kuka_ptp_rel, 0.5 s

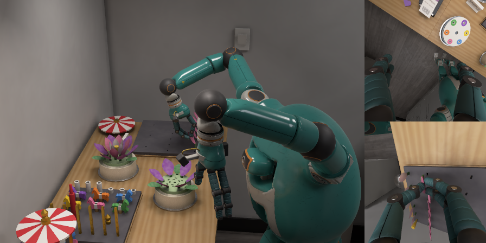R joints 103 127 -110 114 -70 91 -150, 187 -514 105, -32 17 -93, 82 -44 -36, 0, tips 0 -8 146, 12 6 147, -12 5 147. L joints 141 67 -109 52 -60 114 -79, 489 375 441, 0 1 -100, 0 -100 -1, 126, tips 0 75 145, 12 -74 147, -12 -74 147. Torso joints 474. Base. Camera 914 1305 1148, -32 -84 -45, -93 37 -2

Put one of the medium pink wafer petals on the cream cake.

R: PTP_REL {A1 4.70, A2 -7.04, A3 10.19, A4 2.34, A5 7.55, A6 7.48, A7 7.23}
L: PTP_REL {A1 0.14, A2 -0.04, A3 0.02, A4 -0.14, A5 -0.04, A6 0.09, A7 -0.04}
